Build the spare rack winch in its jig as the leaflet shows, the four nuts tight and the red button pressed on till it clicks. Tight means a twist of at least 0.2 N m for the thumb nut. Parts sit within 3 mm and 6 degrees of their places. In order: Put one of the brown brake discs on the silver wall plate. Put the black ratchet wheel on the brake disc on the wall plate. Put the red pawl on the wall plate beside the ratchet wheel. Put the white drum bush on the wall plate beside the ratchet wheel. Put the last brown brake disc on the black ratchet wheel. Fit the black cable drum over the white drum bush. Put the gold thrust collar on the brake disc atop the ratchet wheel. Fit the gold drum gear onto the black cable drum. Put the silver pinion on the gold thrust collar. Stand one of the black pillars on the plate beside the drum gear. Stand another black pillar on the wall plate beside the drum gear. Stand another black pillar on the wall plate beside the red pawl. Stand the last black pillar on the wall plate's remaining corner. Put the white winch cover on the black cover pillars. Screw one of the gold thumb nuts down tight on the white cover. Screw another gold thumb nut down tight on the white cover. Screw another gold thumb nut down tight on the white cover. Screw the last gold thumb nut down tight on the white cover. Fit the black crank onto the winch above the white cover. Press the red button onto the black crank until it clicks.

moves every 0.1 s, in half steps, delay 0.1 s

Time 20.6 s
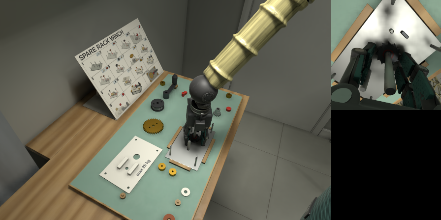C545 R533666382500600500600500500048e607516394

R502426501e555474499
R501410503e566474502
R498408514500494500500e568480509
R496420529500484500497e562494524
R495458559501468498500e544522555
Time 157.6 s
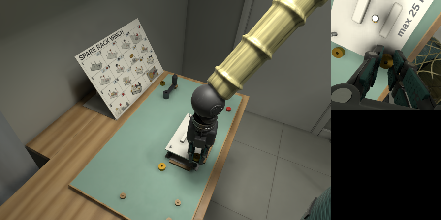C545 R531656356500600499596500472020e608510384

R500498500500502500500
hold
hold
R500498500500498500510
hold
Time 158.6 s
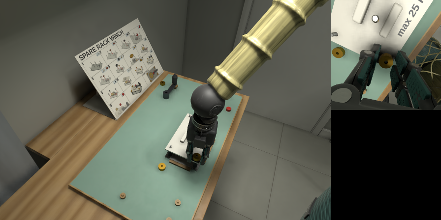C545 R531655356500600499598500483030e607510384

R499502502500386500500e511556596
R500502500500386500500
R499500497500386500500e509560582
R499500497500386500500
R500502500500388500500e506562568
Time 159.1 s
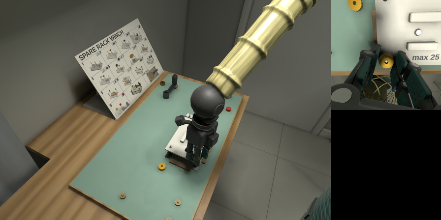C545 R531655356500600500561500580030e610524407

R500500500500388500500
R500500500500390500500e503558555
R501500498500392500500
R500502500500392500500e501554544
R499502497500394500500
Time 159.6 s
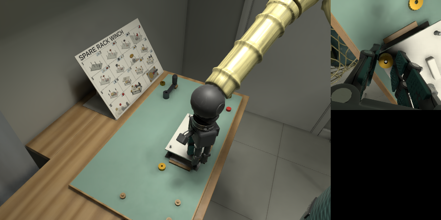C545 R531655356500600500460500592030e612540423

R500500500500394500500e500550535
R500500500500396500500
R500502500500396500500e501546529
R501500498500396500500
R501500498500396500500e501542524
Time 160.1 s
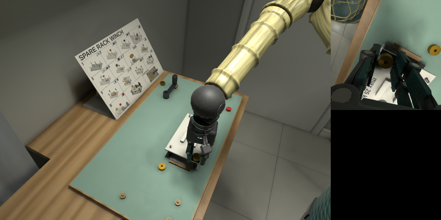C545 R531656356500600501401500515030e612553433

R501500498500394500500
R500502500500396500500e500540522
R498500499500398500500
R500500500498398499500e499538517
R500500500500400500500e501538518
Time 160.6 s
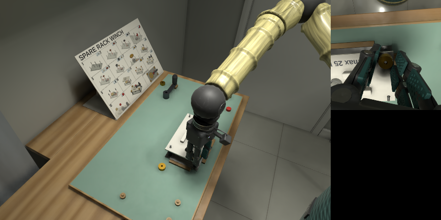C545 R531655356500600500435500424030e611564438

R500502500500400500500
R501502498500400500500e497532512
R499498497500400500500
R500500500500420500482e498528510
R500500500500460500500
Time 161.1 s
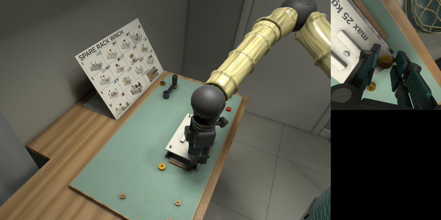C545 R531655357500600500523500403029e611573442

hold
hold
R500500500500520500500
R500500500500560500500e502482494
R500502500500590500500
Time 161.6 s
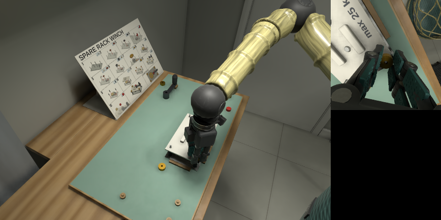C545 R531655357500600500521500402020e611574443

R500500500500600500500e502470490
R501500498500600500500
R501500498500600500500e500468485
R501500498500600500500
R500500500500600500500e499468482
